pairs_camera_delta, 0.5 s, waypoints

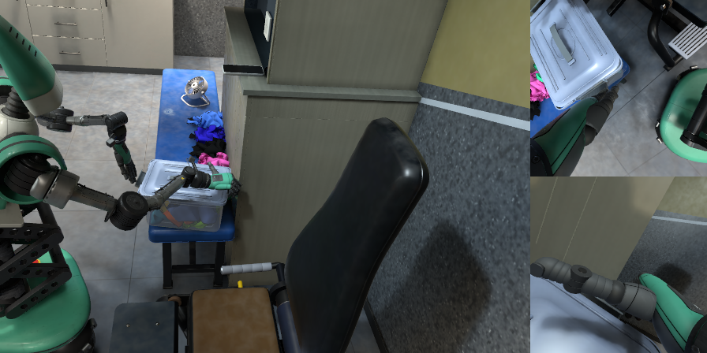R -128 55 1795, 37 54 75, 90 -40 -15, 36, tips 122 1 32, 20 52 124, 6 51 120, -11 46 115, -26 47 103. L -606 -25 1739, -71 58 39, -70 -54 -46, 27, tips 55 -104 74, 26 -141 100, 4 -151 105, -18 -145 97, -40 -121 88. Base. Camera 1300, 11 -80 -59

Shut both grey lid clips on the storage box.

R: position x=-7 y=+2 z=+9 rotation rx=+0.1 ry=-0.8 rz=+0.1 grip=-16 thumb thumb_x=+0 thumb_y=+0 thumb_z=+0 index index_x=-1 index_y=-16 index_z=-9 middle middle_x=+0 middle_y=-13 middle_z=-5 ring ring_x=+0 ring_y=+0 ring_z=+1 little little_x=+5 little_y=-1 little_z=-2 | L: position x=+6 y=+1 z=+2 rotation rx=-0.2 ry=+0.7 rz=-0.8 grip=+6 thumb thumb_x=+1 thumb_y=+0 thumb_z=+0 index index_x=+0 index_y=-3 index_z=-4 middle middle_x=+2 middle_y=-11 middle_z=-20 ring ring_x=+0 ring_y=+0 ring_z=+0 little little_x=+0 little_y=-2 little_z=-2 | base forward=+0 left=+0 turn_left=+0.0
